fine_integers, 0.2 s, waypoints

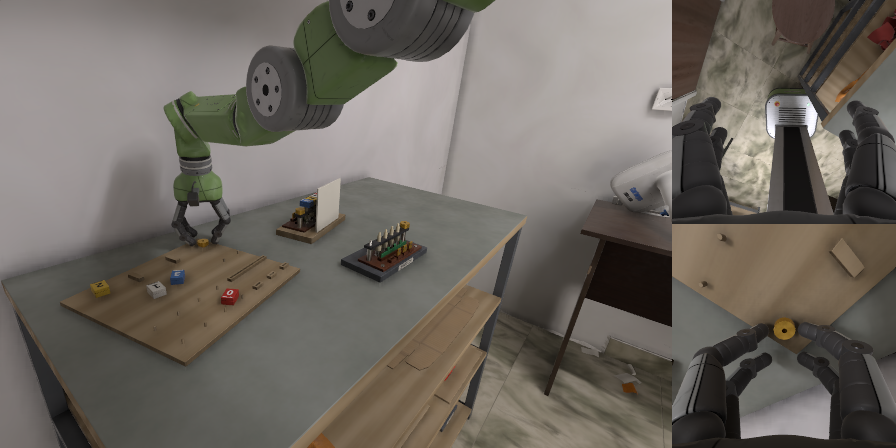R 574 -561 28, 5 -11 -99, 92 40 0, 30, tips 18 -23 147, 18 23 147, -18 23 147, -18 -22 146. L 452 78 190, 0 0 -100, 0 -100 0, 126, tips 18 74 147, 18 -74 147, -18 -74 147, -18 74 147. Base. Camera 190 102 357, 13 -92 -37, -99 -16 6
57375,-56110,2779,16620,25435,-1049,2952,1839,-2279,14657,1842,2272,14692,-1842,2268,14666,-1842,-2220,14642,45222,7848,19026,-31407,-7,24,12610,1843,7401,14657,1842,-7408,14653,-1842,-7408,14653,-1842,7409,14653,0,0,0

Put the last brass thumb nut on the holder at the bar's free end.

57358,-56080,2805,16618,25439,-1050,2968,1858,-2270,14629,1842,2342,14661,-1842,2201,14678,-1842,-2190,14658,45225,7844,19023,-31418,-7,8,12610,1842,7401,14657,1842,-7408,14653,-1842,-7408,14653,-1842,7408,14653,7,7,0
